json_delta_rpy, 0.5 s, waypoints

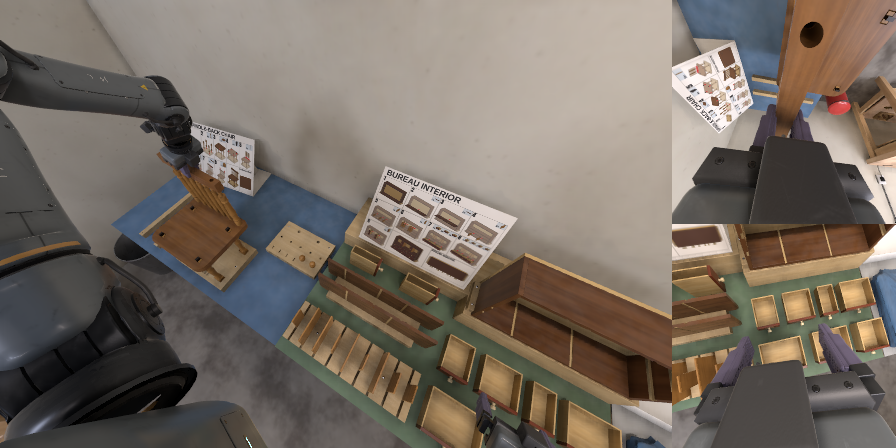R 410 -248 386, 60 -3 -80, 19 -97 18, 94. L 257 779 459, -9 35 -93, -97 -26 0, 24. Base. Head 46 57. Camera 209 50 997, 38 39 -84, 72 -69 0

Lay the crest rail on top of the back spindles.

{"right": {"position": {"x": 0.1, "y": 0.1, "z": 0.0}}, "left": {"position": {"x": -0.1, "y": -0.3, "z": -12.3}, "grip": 0.00}, "base": {"forward": 0.1, "left": 0.3, "turn_left": 0.0}, "head": {"pan": 0.1, "tilt": 0.0}}
